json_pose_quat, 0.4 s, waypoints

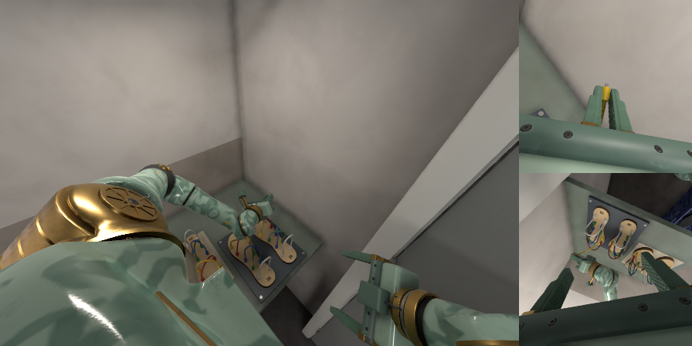R 310 37 305, 18 63 -76, -83 -32 -46, 100. L 475 399 160, 92 30 -26, 40 -77 51, 11. Base. Head 46 39. Camera 90 61 707, 54 56 -63, 72 -70 0
{"right": {"position": [0.310, 0.037, 0.305], "rotation": [0.335, -0.808, 0.477, 0.088], "gripper": 0.100}, "left": {"position": [0.475, 0.399, 0.160], "rotation": [0.072, 0.721, 0.335, 0.602], "gripper": 0.011}, "base": [0.000, 0.000, 0.000], "head": [0.799, 0.682]}

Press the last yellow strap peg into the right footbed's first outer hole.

{"right": {"position": [0.311, 0.037, 0.306], "rotation": [0.337, -0.806, 0.479, 0.091]}, "left": {"position": [0.476, 0.398, 0.155], "rotation": [-0.017, 0.761, 0.421, 0.494], "gripper": 0.000}, "base": [0.000, 0.000, 0.001]}
